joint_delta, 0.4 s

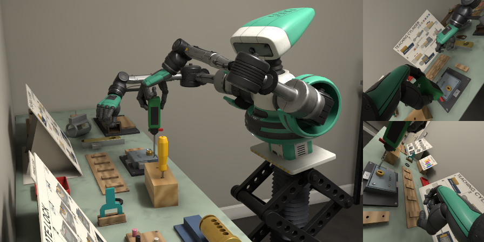R joints 100 73 -88 86 130 -53 -59, 586 -315 108, 22 20 -95, 51 81 29, 8, tips 17 31 106, 18 63 107, 7 43 74, -10 41 66, -21 39 59. L joints 127 14 -89 98 82 -76 65, 472 -114 227, 2 0 -100, -92 38 -2, 35, tips 21 -19 124, 24 -71 125, 6 -69 125, -10 -43 56, -22 -42 51. Torso joints 199. Base. Camera 922 1314 577, -35 -90 -26, -93 37 -1

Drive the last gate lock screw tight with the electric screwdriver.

R500499500499500500500501t500500500i500499500m500500500r500500500l500500500 L498499498500501501499485t500465488i498518495m499515495r500500500l501501501 B500500500
